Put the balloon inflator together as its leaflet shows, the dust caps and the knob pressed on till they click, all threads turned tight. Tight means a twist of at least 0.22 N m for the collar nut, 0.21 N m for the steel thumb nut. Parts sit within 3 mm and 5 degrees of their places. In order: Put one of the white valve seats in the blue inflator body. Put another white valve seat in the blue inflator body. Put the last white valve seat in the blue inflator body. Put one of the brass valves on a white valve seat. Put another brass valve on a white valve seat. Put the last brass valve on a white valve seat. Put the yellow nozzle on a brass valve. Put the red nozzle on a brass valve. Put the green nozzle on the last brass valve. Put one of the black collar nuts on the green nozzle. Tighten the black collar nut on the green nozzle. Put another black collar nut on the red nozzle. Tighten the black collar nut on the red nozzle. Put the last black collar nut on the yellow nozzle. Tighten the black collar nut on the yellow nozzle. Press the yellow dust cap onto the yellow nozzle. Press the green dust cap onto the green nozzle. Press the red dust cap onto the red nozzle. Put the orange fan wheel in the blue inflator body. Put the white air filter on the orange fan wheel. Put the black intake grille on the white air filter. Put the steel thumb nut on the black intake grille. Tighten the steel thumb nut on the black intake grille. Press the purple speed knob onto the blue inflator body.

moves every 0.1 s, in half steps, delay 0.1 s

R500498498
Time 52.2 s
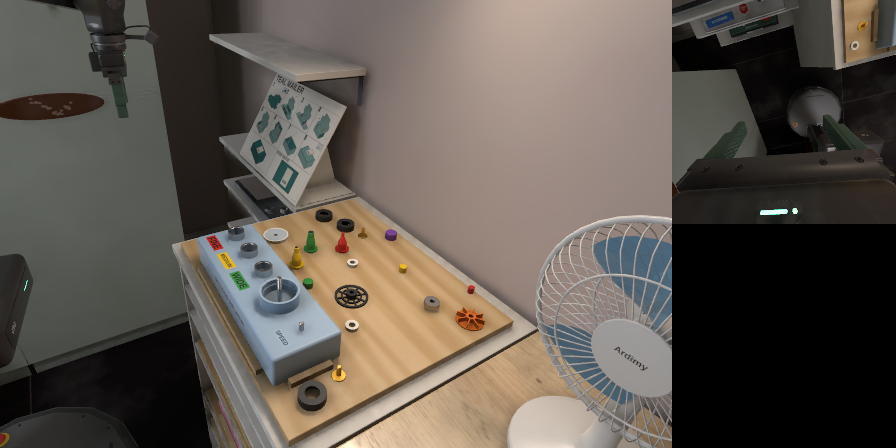C532 R382581497500600500539500408110e336491423

B501498501
B504491502
R501500496 B508482504
B512473506
B515465508
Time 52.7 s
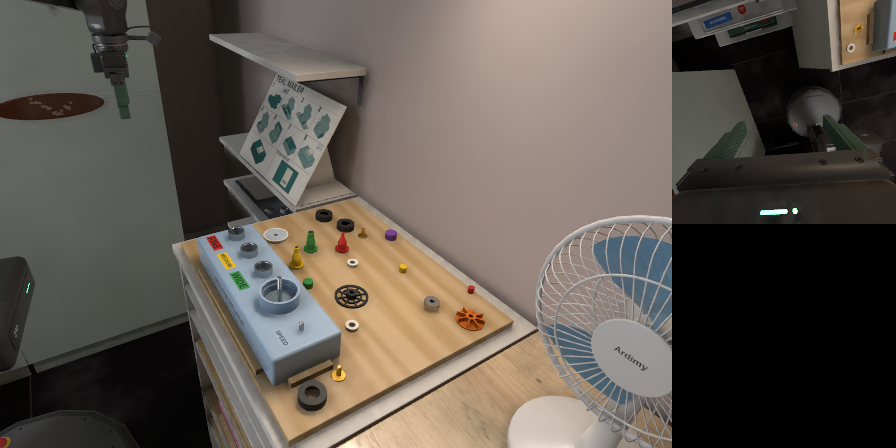C532 R385581494500600500539500408110e339491420

B518457510
B521451512
B524446513
B526442514
B527439515
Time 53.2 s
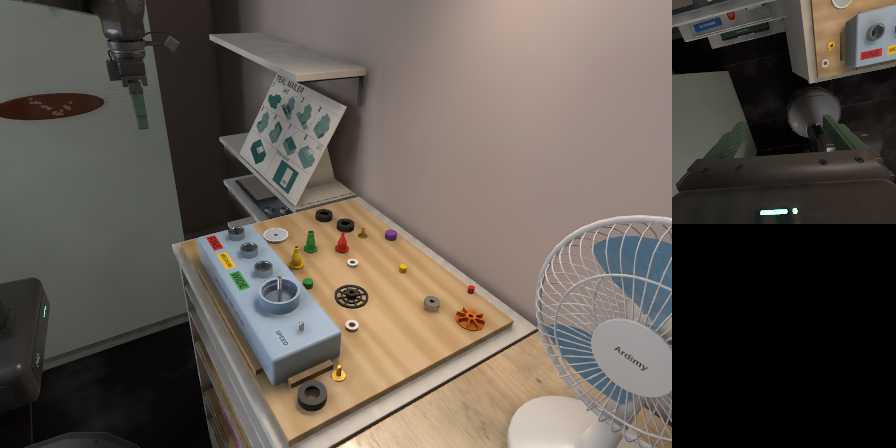C532 R401580478500600500543500410110e357491404

B527437516
B528436515
B528437515
B527440515
B525443514
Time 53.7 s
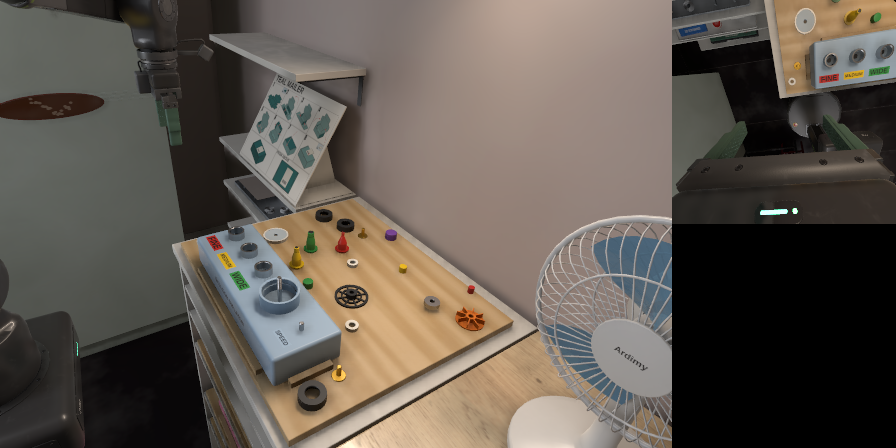C532 R424581458500600500548500412110e383491381

B523447512
B520453511
B517459510
B514467508
B511475506
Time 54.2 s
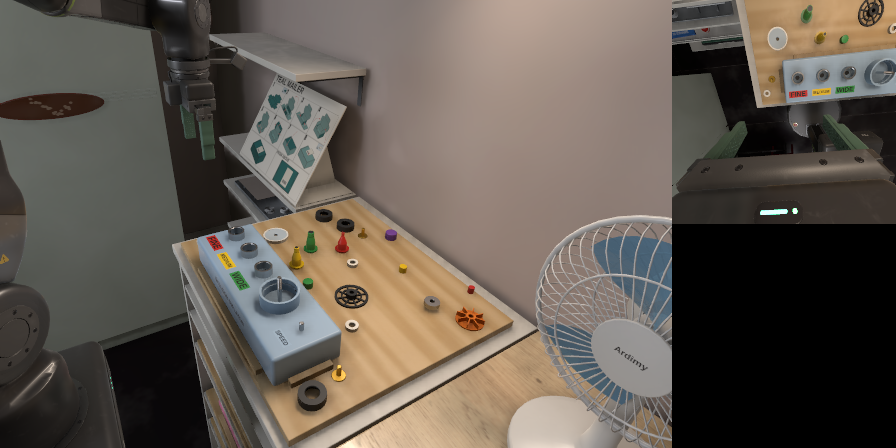C532 R441581443500600500552500415110e405491364

B507484504
B503492502
hold
hold
hold
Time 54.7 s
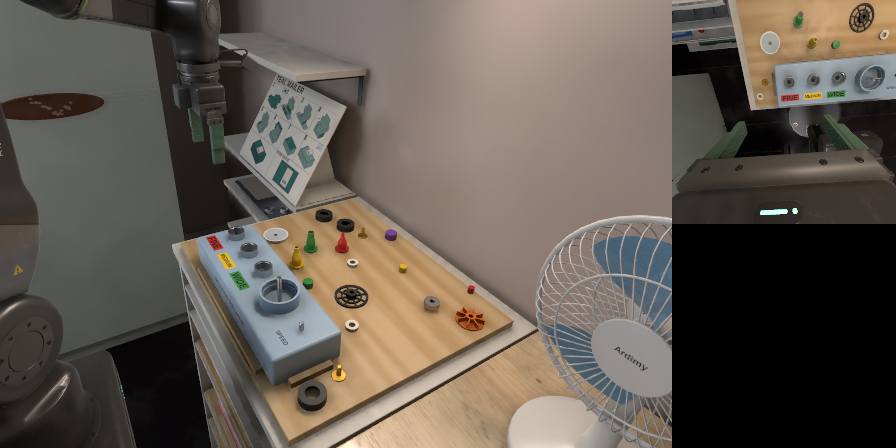C532 R445581440500600500553500415110e412491359

hold
hold
R515502486
R535508472
R566516451
R588520435
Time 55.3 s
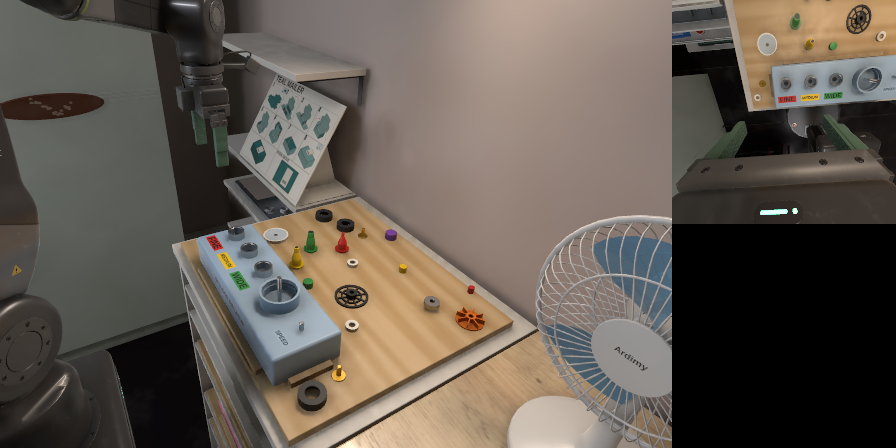C532 R448581437500600500553500415110e412491358

R600524427
R602524425
R596524430
R586522437
R563516452
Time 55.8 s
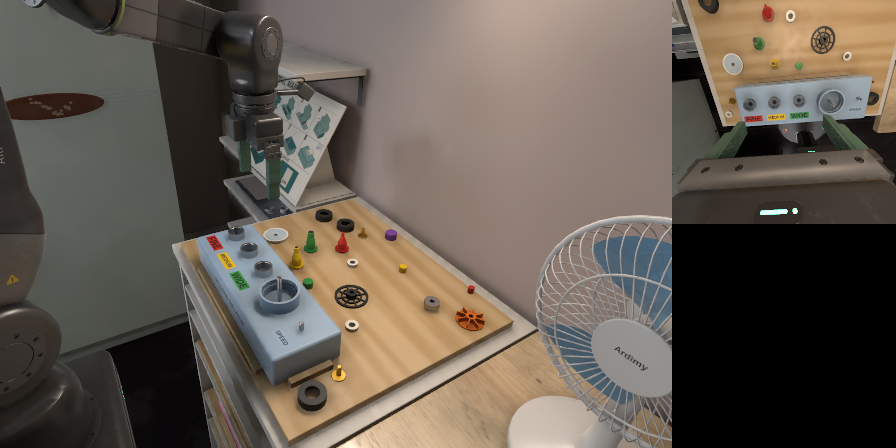C532 R474588420499600500553501415110e419491356

R540508471
R517502487
R504500495
hold
hold
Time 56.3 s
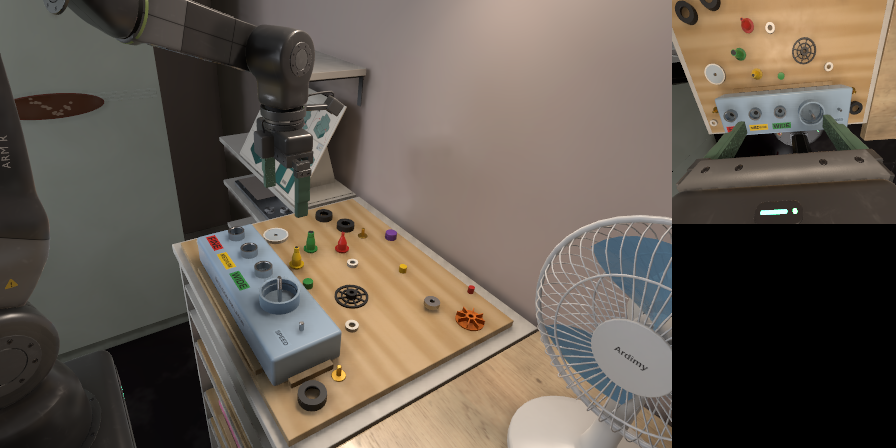C532 R483590413500600500553500415110e422491356

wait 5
R499498497
hold
hold
hold
R501494496500500500460
R507492492500500500460
R523514483500500500460
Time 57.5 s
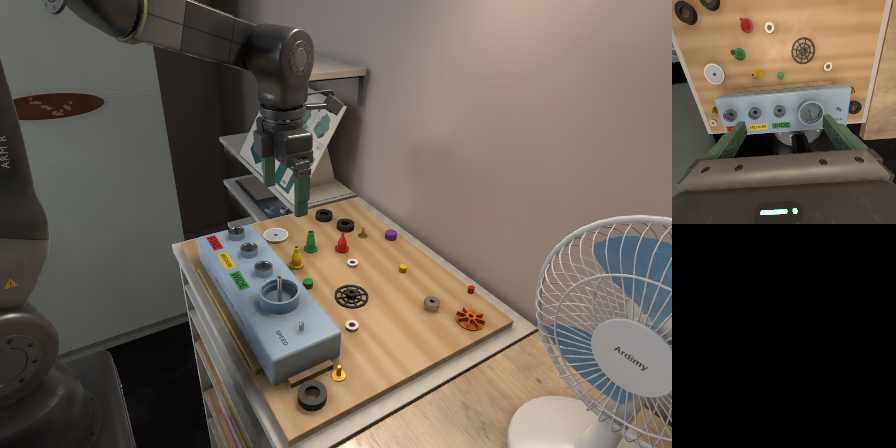C532 R484589412500600500553500415110e422491356

R536546475
R552572467500500500460
R561584460500500500460
R564592457500500500471
R564592457
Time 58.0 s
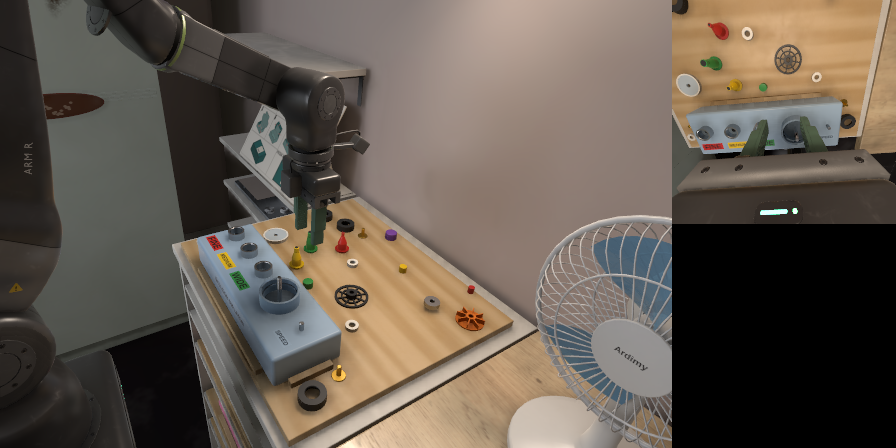C532 R496606404499600500553500415037e431494361

R564590457501500498500
R564590457
R555586462
R545576469
R526556481
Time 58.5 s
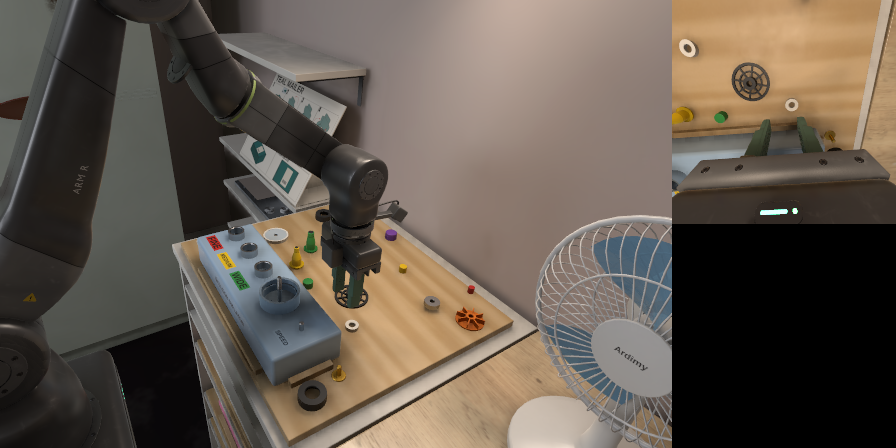C532 R513630394499600500553501415037e451504369

R510536491
R501516498
R498504499
hold
hold
hold
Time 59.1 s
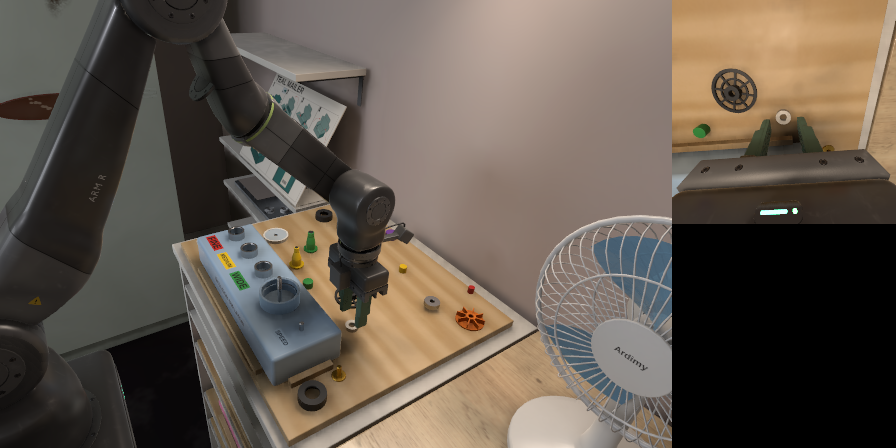C532 R515637392500600500553500415037e458508371

R498512499
R497524501
R499528502
R498522499
R499512497
R498504499
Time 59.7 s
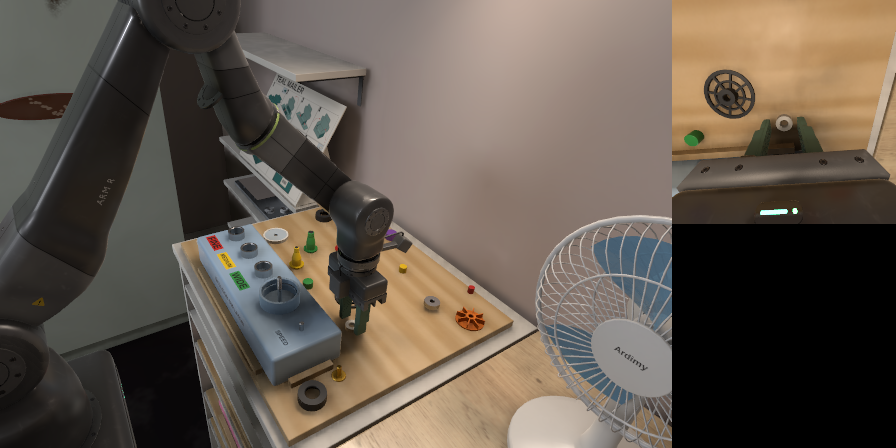C532 R515642392500600500553500415037e461511373

hold
R498498499500500500476
hold
hold
hold
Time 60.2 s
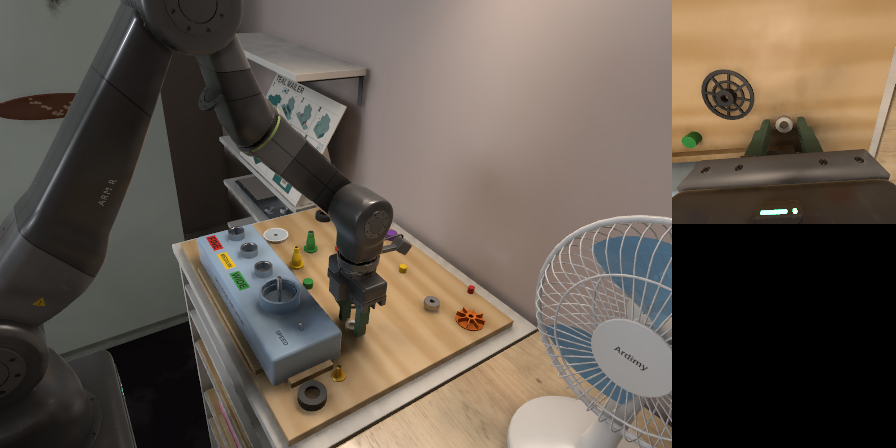C532 R515643392500600500553500415037e461511374

hold
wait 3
R496484501
R489466502
R469444510
R449428520
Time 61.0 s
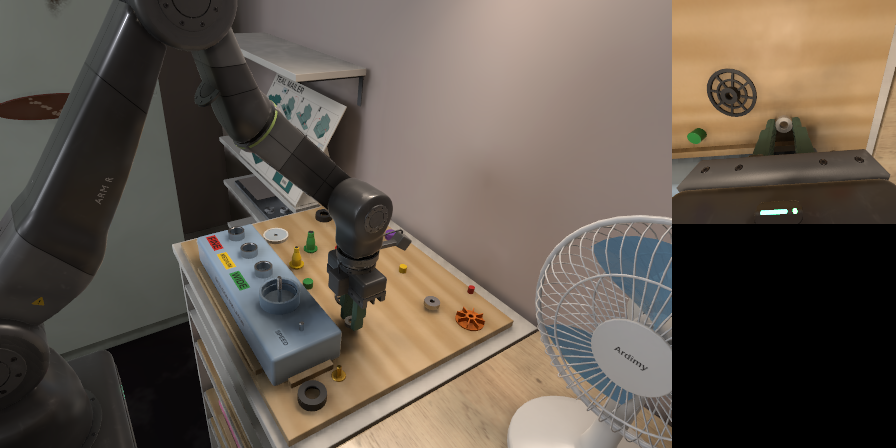C532 R515640393500600500553500415023e459509372

R433422530
R423424533
R415434536
R408448538
R403464541
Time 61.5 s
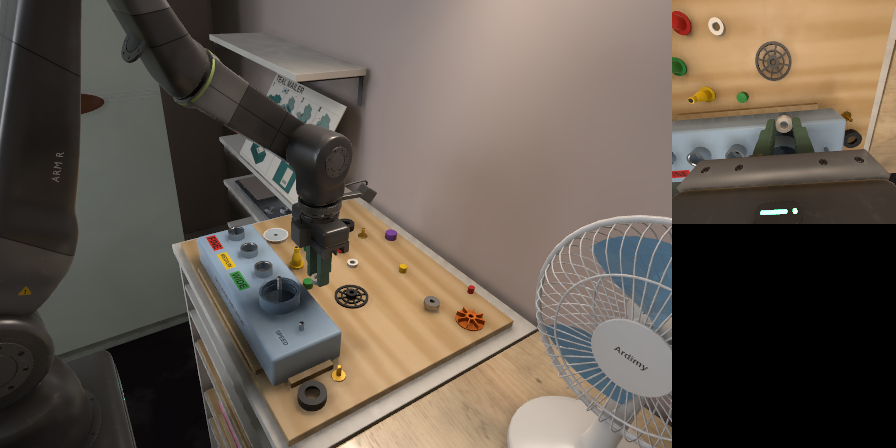C532 R497621400500600500553500415023e439498366

R406478539
R421496532
R443510523
R468520512
R485524506
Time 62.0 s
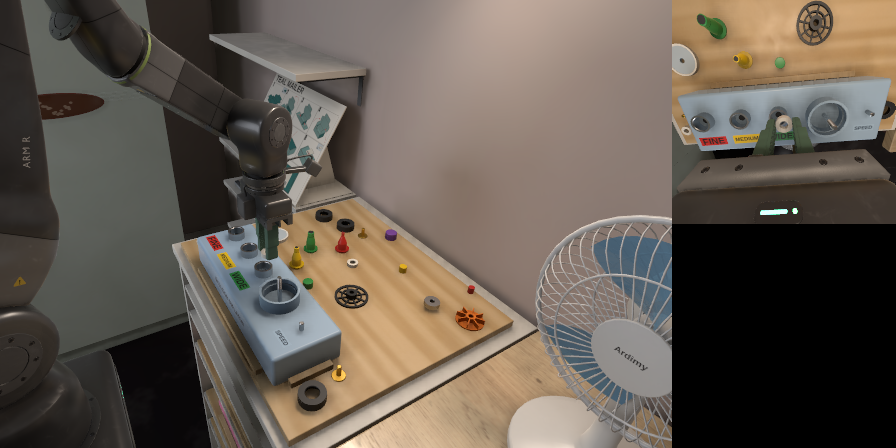C532 R475617410500600500553500415023e426494364

R496516501
hold
hold
hold
hold
R501500498
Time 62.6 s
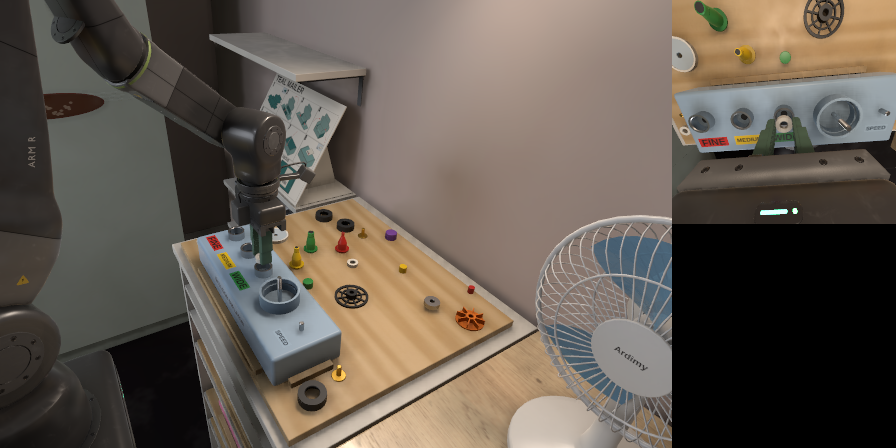C532 R473620411500600500553500415023e426495366

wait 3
R500508500
R500518500
R500520500
R501516498
R499510497
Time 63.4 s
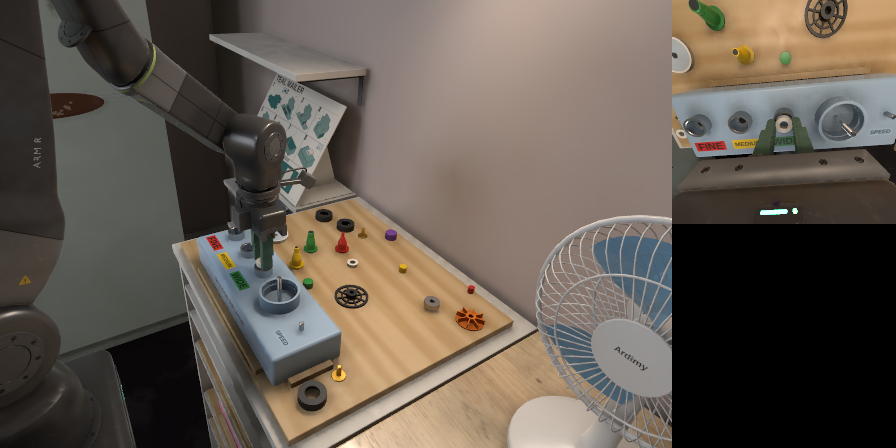C532 R473623411500600500553500415023e428496369

hold
hold
hold
R501498498500500500512
hold
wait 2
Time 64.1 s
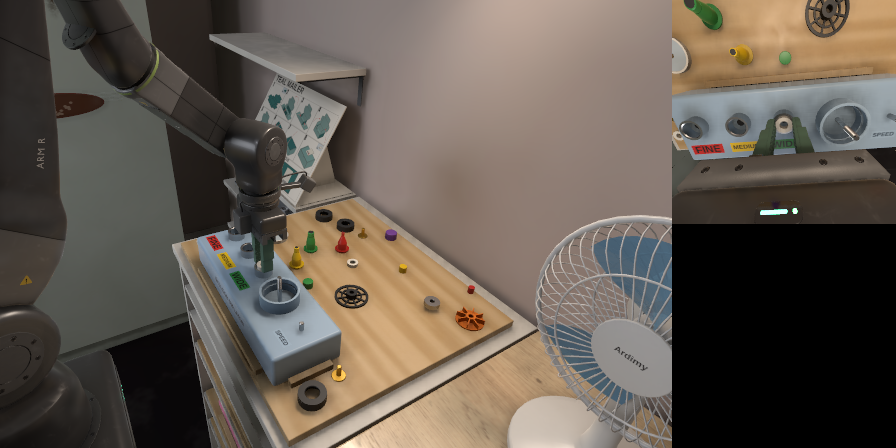C532 R473624411500600500553500415023e428496369

hold
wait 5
R504488501500500500503
R512478508
R535482523
R559494537
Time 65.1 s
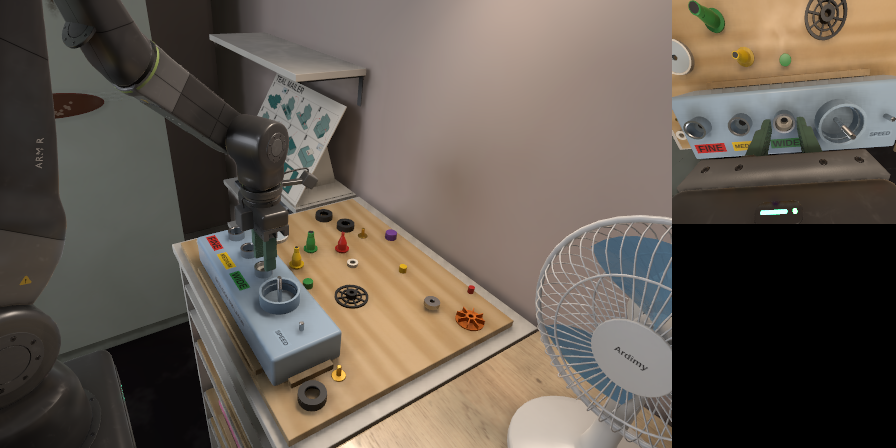C532 R475622412500600500553500415038e428496369

R578510550
R587522555
R590528559
R590528559
R588528556
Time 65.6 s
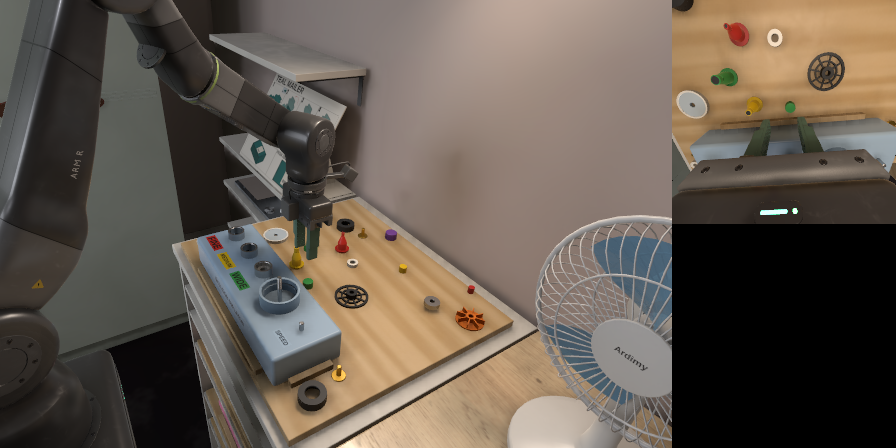C532 R495625425499600500553500415038e442505381

R587526554
R573528546
R555530536
R533530520
R514524509
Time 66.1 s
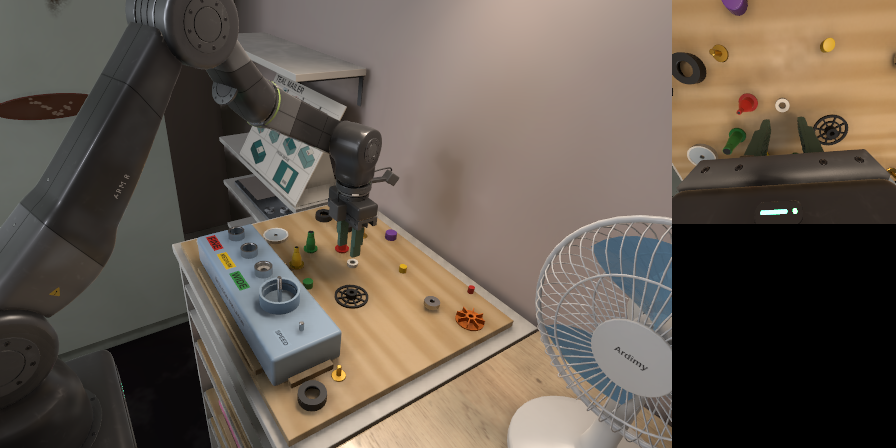C532 R516633439499600500553500415038e456520393

R502512501
hold
hold
hold
R498500499
hold
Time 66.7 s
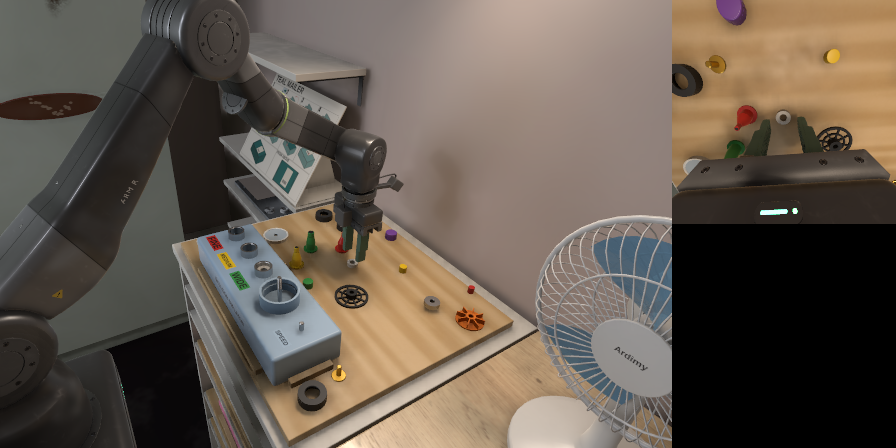C532 R518637440500600500553500415038e458523395

hold
hold
R498510499
R498522499
R498528499
R498524499
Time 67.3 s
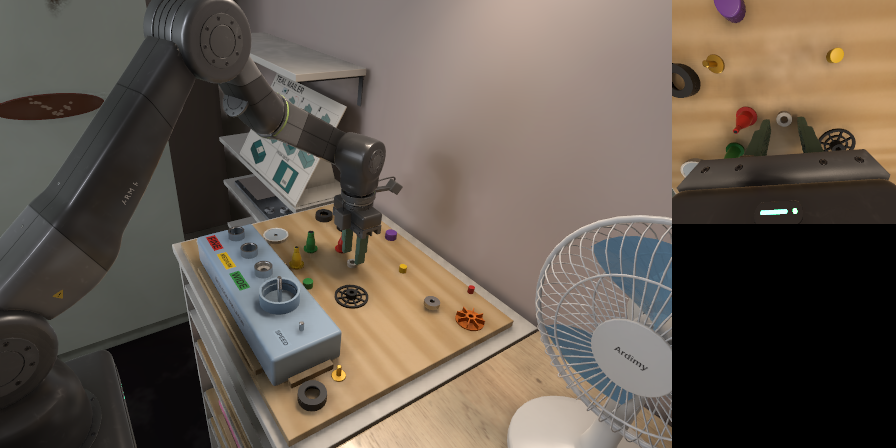C532 R517639440500600500553500415038e459524396

R499512497
R499502497
hold
R498498499501500498475
hold
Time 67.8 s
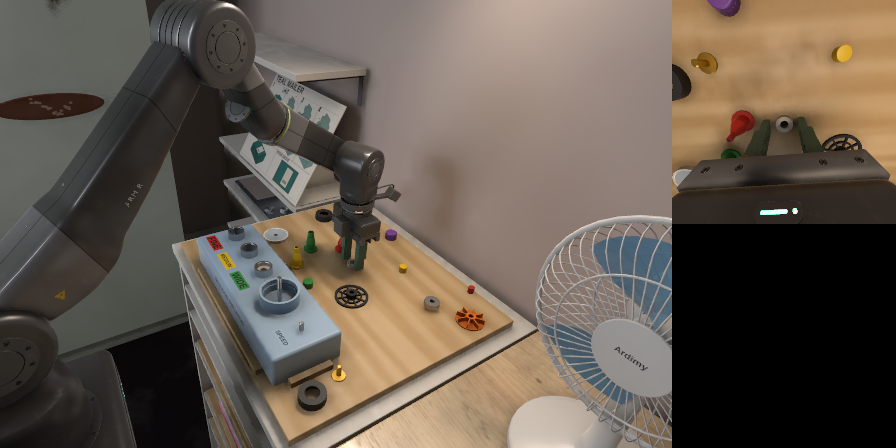C532 R517643440500600500553500415038e460526397

hold
hold
hold
R501498498
hold
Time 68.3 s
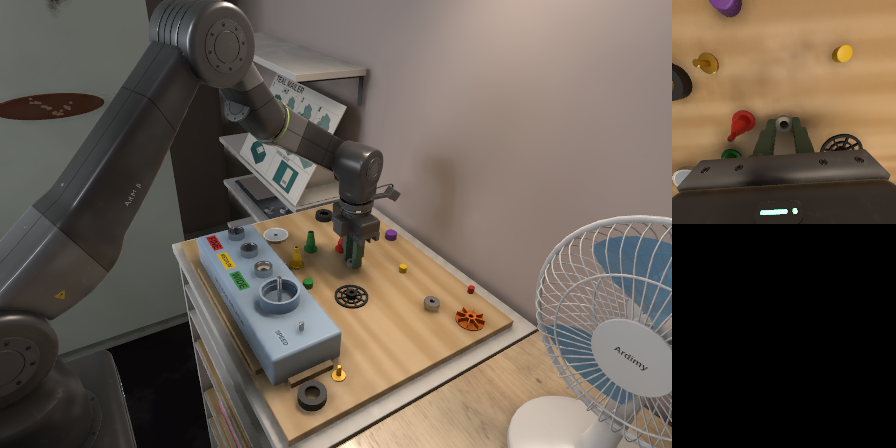C532 R517643440501600500553500415023e459525397

hold
R499498497
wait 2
R495482496
R483464494
R452450485
R421450477
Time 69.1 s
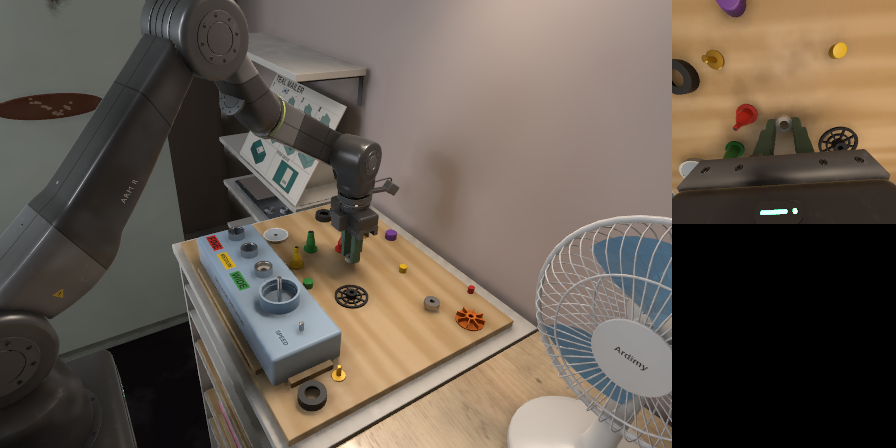C532 R515638440501600500553500415023e458523396

R402448472
R392450469499500502500
R388450468
R388450468
R390450468
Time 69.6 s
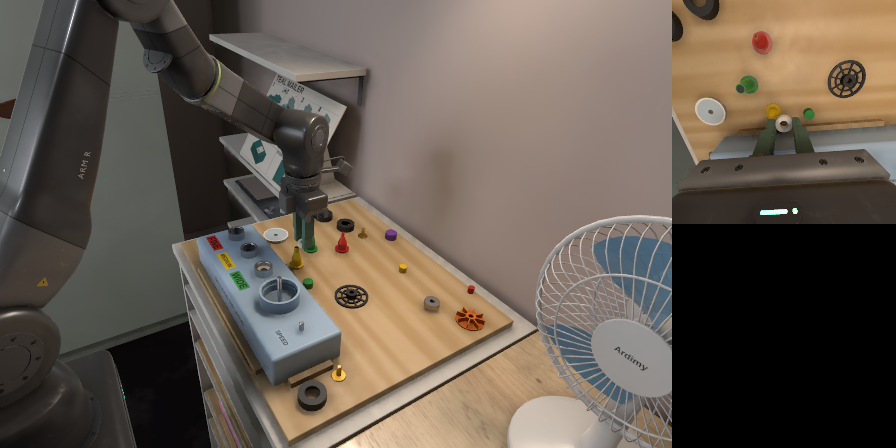C532 R488625432501600500553500415023e440506385

R396454470
R414468474
R435486480
R462508489
R483522494
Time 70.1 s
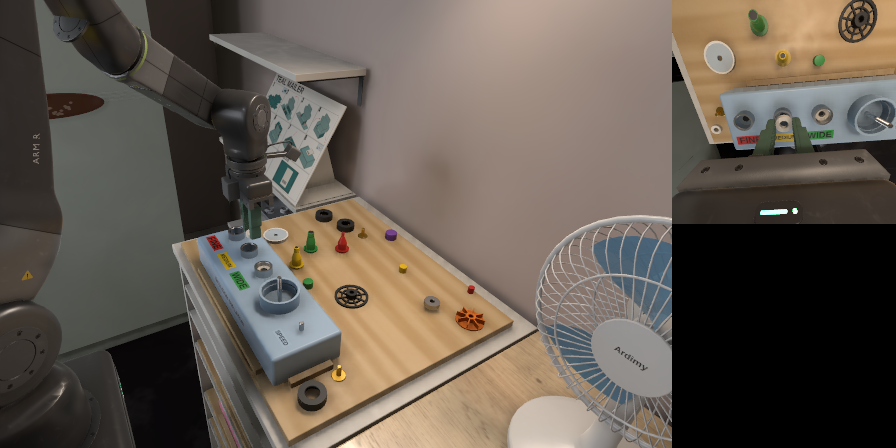C532 R465617426500600500553500415023e424496372

R496516499
hold
R501500498
hold
hold
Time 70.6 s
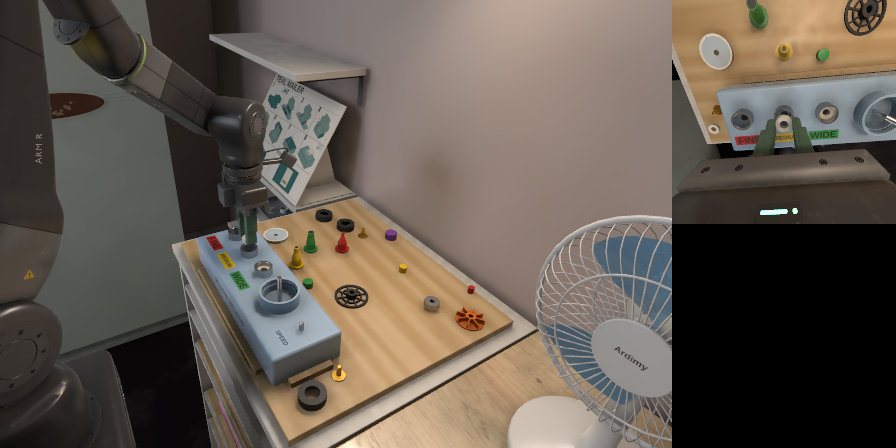C532 R464620426500600500553500415023e423496373

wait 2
R499508497
R499518497
R499520497
R500516500
R500508500
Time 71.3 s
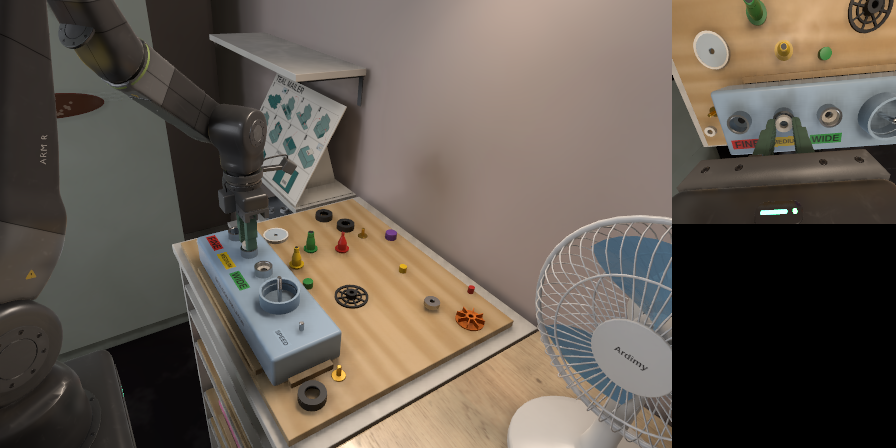C532 R464623426500600500553500415023e424497375

R499502497
R499500497
hold
hold
hold
R501498498500500500512
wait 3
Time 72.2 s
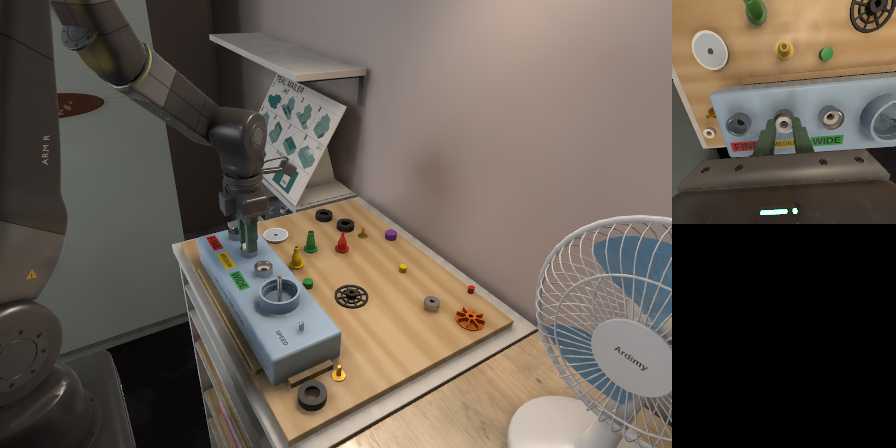C532 R464624426500600500553500415023e425498376

hold
hold
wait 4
R493488502500500500503
R483478511
R461480533
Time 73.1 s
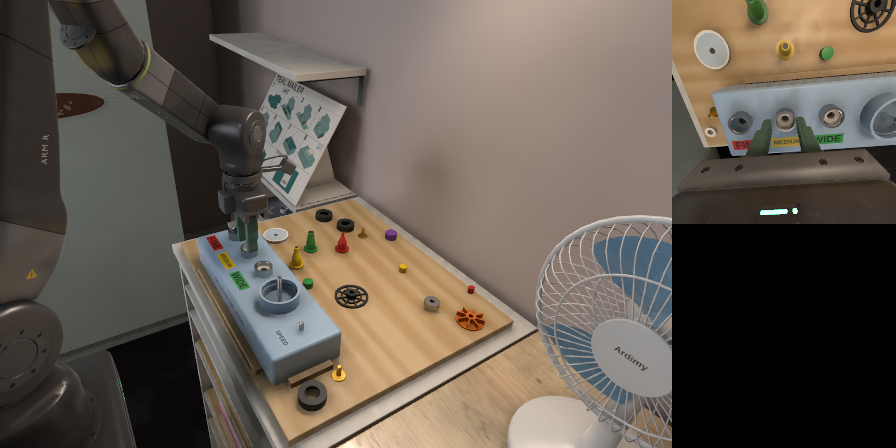C532 R463623426500600500553500415035e424498376

R438490557
R422496572500500500503
R415498581
R413514580
R418534573
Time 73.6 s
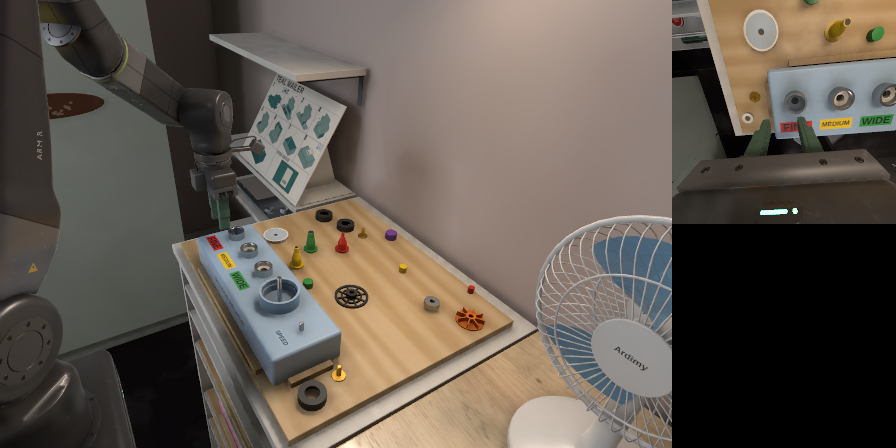C532 R445621444500600500553499415038e417499381

R435556560
R453566545
R473558524
R489538507
R498518499
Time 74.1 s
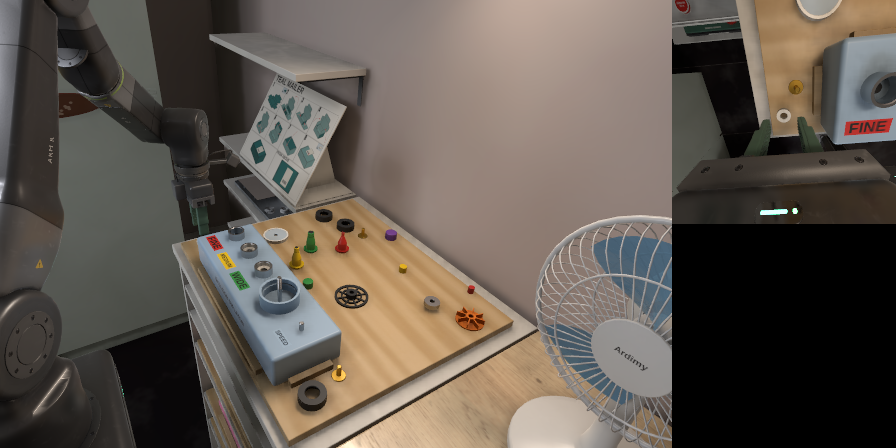C532 R431635457500600499553499415038e411508397

hold
hold
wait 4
R501498496
hold
hold
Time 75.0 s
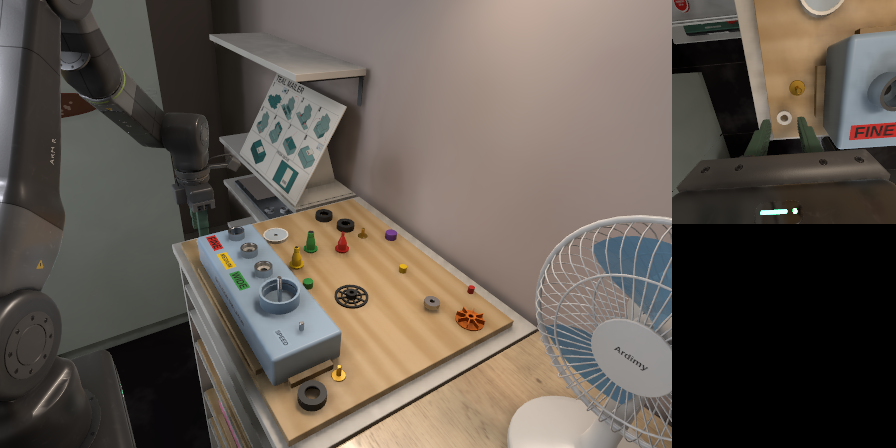C532 R431637456500600500553500415038e411509398

hold
R501512496
R501524496
R501528498
R499524497
R499514497
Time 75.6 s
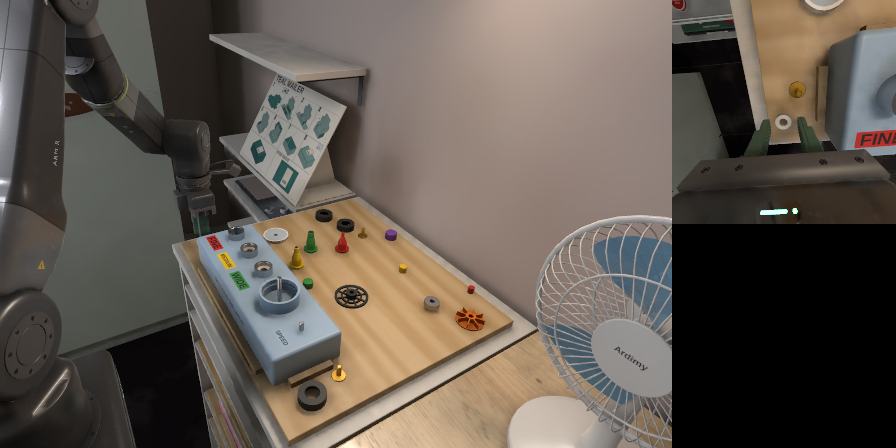C532 R431641456500600500553500415038e411511401

hold
R501498498
R501498498502500501475
hold
hold
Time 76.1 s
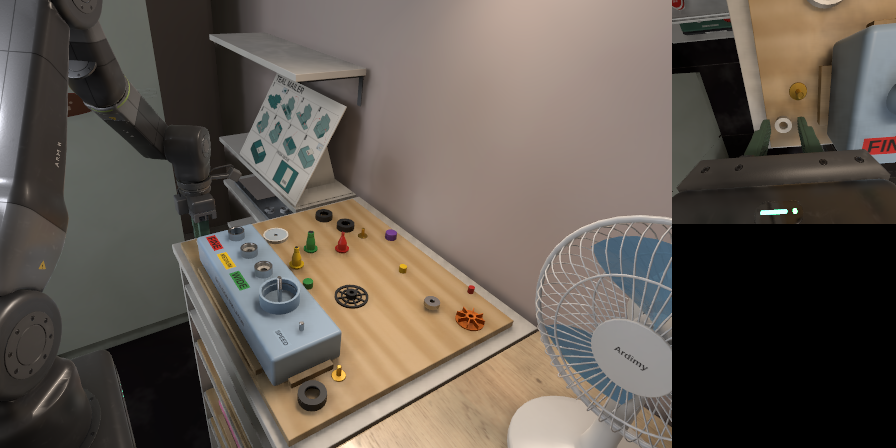C532 R431643456500600500553500415038e411512402

hold
hold
hold
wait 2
R501480496
R504460495
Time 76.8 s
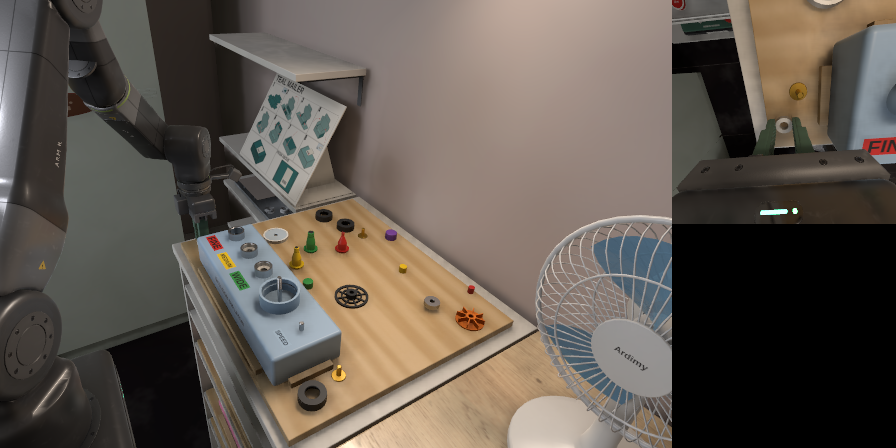C532 R431643456500600500553500415023e411512402

R518434485
R534420474
R545424469
R550438466
R561448458
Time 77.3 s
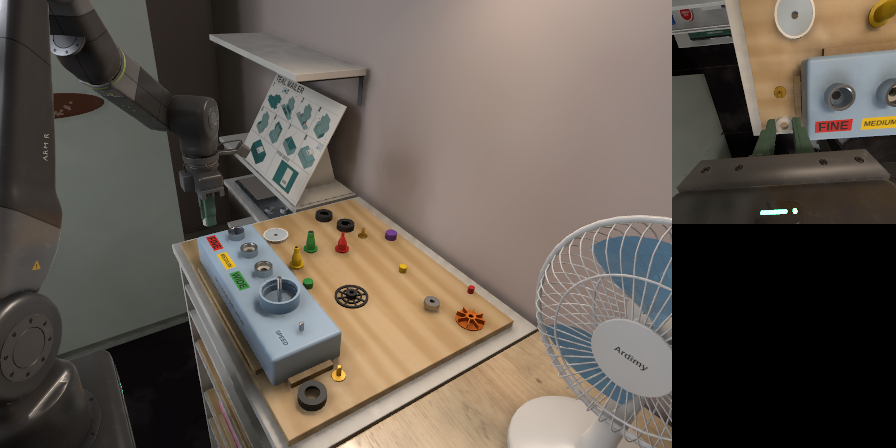C532 R439625451500600501553501415023e414503390

R570454450
R564468455
R548486466
R528508480
R511520491
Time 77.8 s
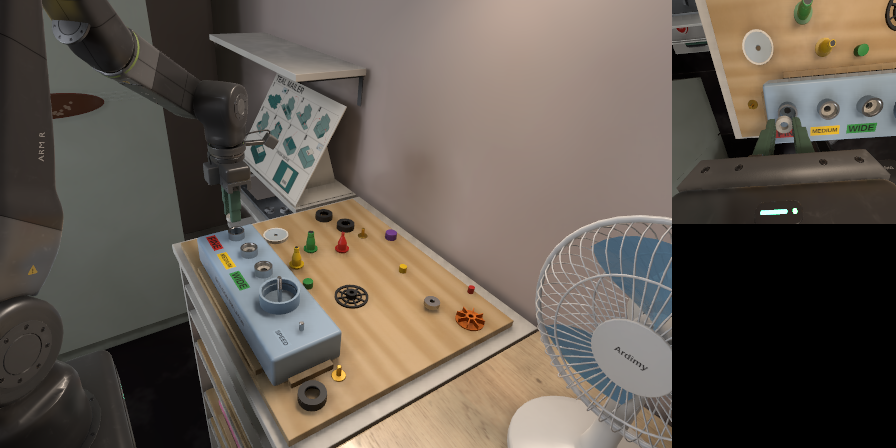C532 R454617441499600501553501415023e419498379

R503516497
hold
hold
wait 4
R499508497
R499518497
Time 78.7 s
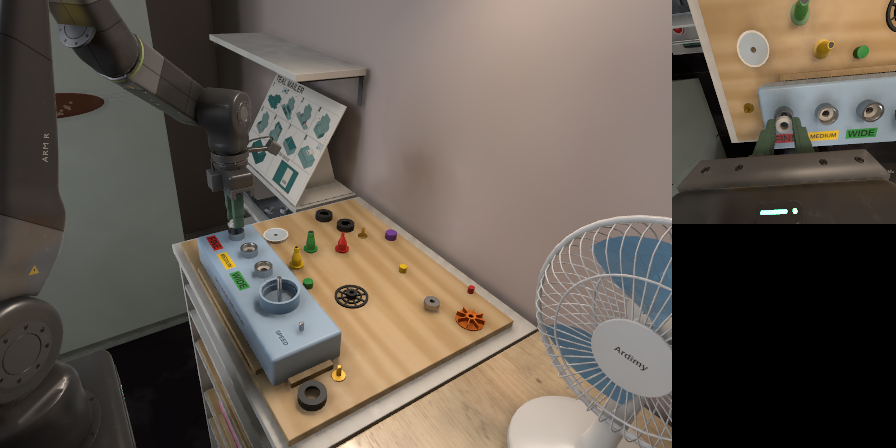C532 R455620441500600500553500415023e421499381

R501520498
R501516498
hold
R499502497
hold
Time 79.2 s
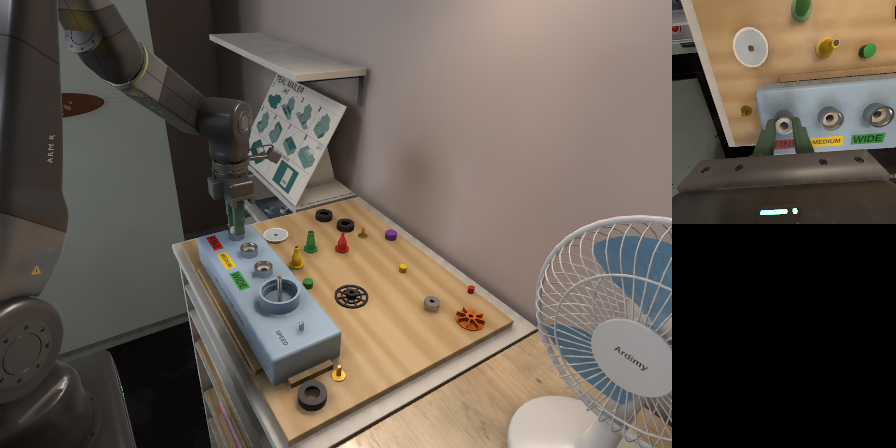C532 R455624441500600500553500415023e421501384

hold
hold
R501498498500500500512
hold
hold
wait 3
